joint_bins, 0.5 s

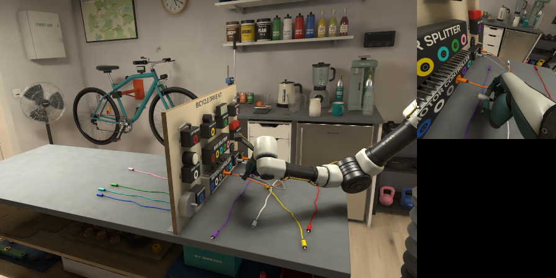R joints 22 29 87 -19 -106 124, 443 -561 85, 38 -31 -87, -65 -76 0, 1, tips 18 35 106, 19 57 108, 6 45 62, -10 43 56, -22 42 51. Torso joints 359. Base. Camera 810 420 560, -22 -93 -29, -97 24 -5

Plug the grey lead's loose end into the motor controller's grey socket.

156 123 73 121 157 130 0 128 128 128 128 128 128 128 128 128 128 128 128 128 128 128 128 128 128 128
